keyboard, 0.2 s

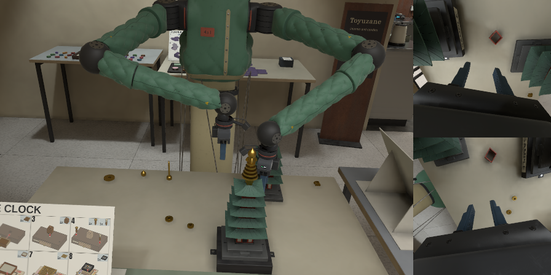R 81 648 1182, 0 100 1, -4 1 -100, 36. L 230 706 1062, 0 100 1, 31 -1 95, 52. Base. Camera 889, 1 44 90, 100 -3 0

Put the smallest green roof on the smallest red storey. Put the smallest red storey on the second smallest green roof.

R> a52 f15 s24 L> a18 f39 w22 e12
